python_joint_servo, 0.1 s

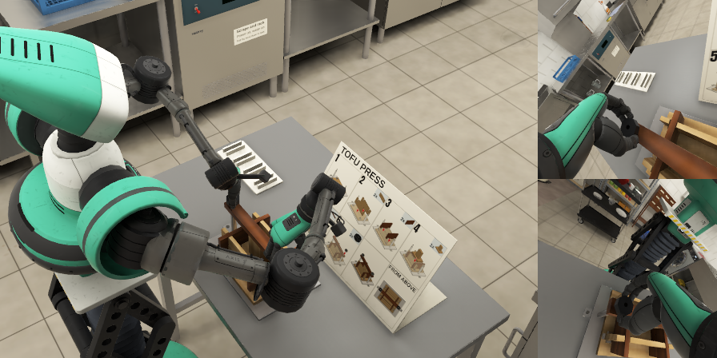R joints 65 42 -81 85 102 -101 -124, 373 -189 156, 0 0 -100, -97 22 0, 29, tips 15 25 124, 23 69 125, 6 68 125, -10 43 56, -22 42 50. L joints 75 21 -104 109 50 -108 145, 373 59 156, 0 0 -100, -57 -82 0, 30, tips 16 -23 124, 24 -67 125, 6 -68 125, -10 -43 55, -22 -42 51. Torso joints 439. Base. Camera -219 -974 1409, 40 59 -70, 83 -56 1
right.servo_j([1.127, 0.742, -1.418, 1.492, 1.788, -1.765, -2.156])
right.gripper.move(0.029)
right.move_thumb(0.015, 0.025, 0.124)
right.move_index(0.023, 0.069, 0.125)
right.move_middle(0.006, 0.068, 0.125)
right.move_ring(-0.010, 0.043, 0.056)
right.move_little(-0.022, 0.042, 0.050)
left.servo_j([1.309, 0.371, -1.808, 1.899, 0.867, -1.887, 2.539])
left.gripper.move(0.030)
left.move_thumb(0.016, -0.023, 0.124)
left.move_index(0.024, -0.067, 0.125)
left.move_middle(0.006, -0.068, 0.125)
left.move_ring(-0.010, -0.043, 0.055)
left.move_little(-0.022, -0.042, 0.051)
torso.move(0.439)
base.move(0.000, 0.000, 0.000)

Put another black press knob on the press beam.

right.servo_j([1.083, 0.844, -1.375, 1.539, 1.871, -1.584, -1.902])
right.gripper.move(0.014)
right.move_thumb(0.017, 0.043, 0.119)
right.move_index(0.022, 0.059, 0.123)
right.move_middle(0.006, 0.060, 0.123)
right.move_little(-0.021, 0.042, 0.051)
left.servo_j([1.388, 0.460, -1.912, 2.037, 0.726, -1.698, 2.282])
left.gripper.move(0.015)
left.move_thumb(0.016, -0.041, 0.120)
left.move_index(0.023, -0.059, 0.123)
left.move_middle(0.006, -0.060, 0.122)
